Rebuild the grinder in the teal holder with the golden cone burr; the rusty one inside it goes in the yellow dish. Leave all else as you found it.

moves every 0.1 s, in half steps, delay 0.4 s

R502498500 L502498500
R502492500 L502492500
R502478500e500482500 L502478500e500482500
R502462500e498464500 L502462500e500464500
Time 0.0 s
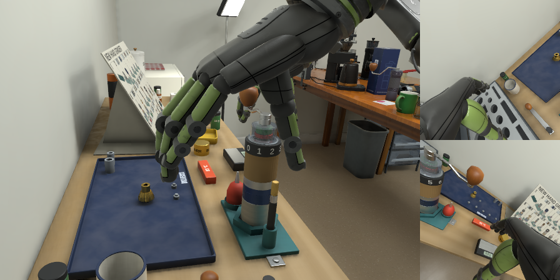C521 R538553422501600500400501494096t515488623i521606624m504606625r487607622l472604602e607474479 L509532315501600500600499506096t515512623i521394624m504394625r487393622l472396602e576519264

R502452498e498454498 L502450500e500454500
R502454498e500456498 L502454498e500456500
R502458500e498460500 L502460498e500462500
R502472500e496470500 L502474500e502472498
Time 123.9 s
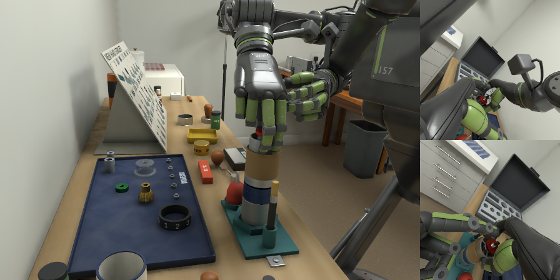C521 R526547370500600499508499400042t515519624i524575625m506576625r490542556l478541551e520499469 L531531387405512472472500596096t515511623i524396625m506395626r490460566l479461560e582475377

R504498500 L479502492e497518486
Ri497472491 L483500494e499514488
L489500495e499514488
L498502496e497518490
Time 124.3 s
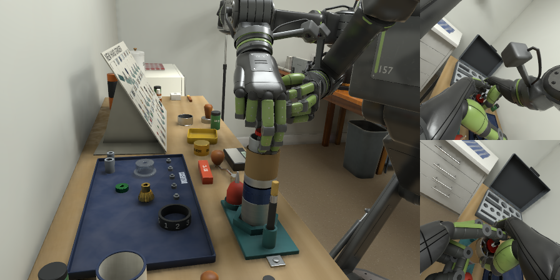C521 R526547370500600499508499400040t515520624i524575625m506575625r490543556l478542551e520499469 L526532385405512472471500596096t515511623i524396625m506395626r490460566l479461560e581480372

L502504498e497516492
L504510500
L502512500
L502514500
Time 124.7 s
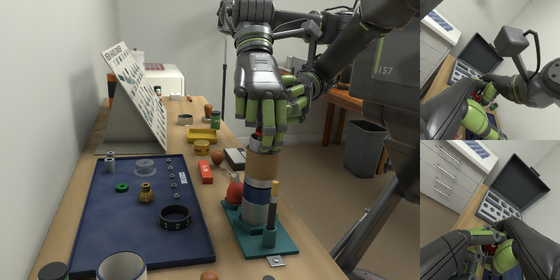C521 R526547370500600500508500400040t514520624i525575625m507575625r490543556l478542551e520499469 L523532384405512472472500596096t515511623i524396625m506395626r490460566l479461560e581482370

L504516500m499500499
L504518502502500500500m497500499
L502520500
Rt509551475 L502518500m493501500
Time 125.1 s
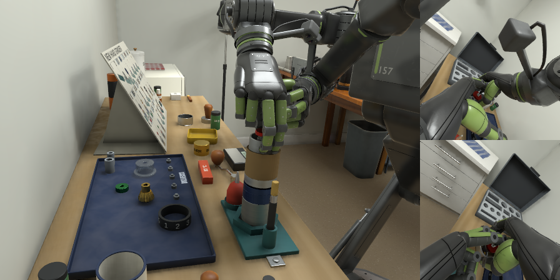C521 R526547370500600500508499400040t514520624i525574625m507575625r490543556l478542551e520499469 L523535384405511472472501596096t515511623i524396625m510395626r490460566l479461560e580485370

Lm490502501
Lm489502501
Lm488503501
R504498500500498500500 Lm487503501
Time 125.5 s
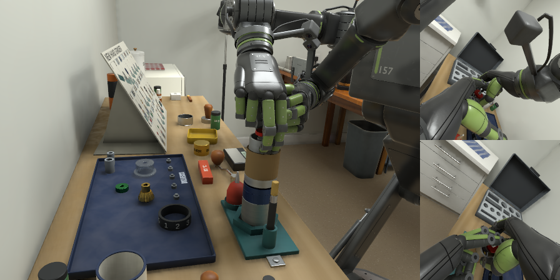C521 R526547370500600499508499400040t514520624i525575625m507575625r490543556l478542551e520499469 L522536384405510471471503596096t515511623i525396625m514394624r490460566l479461560e579487371

R504494500500492500500 Lm486503501
R504492500502486500500 Lm485504501
R504488500500488500500 Lm485504501
R504486500500494500500 Lm484504501
R504484500 Lm484504501
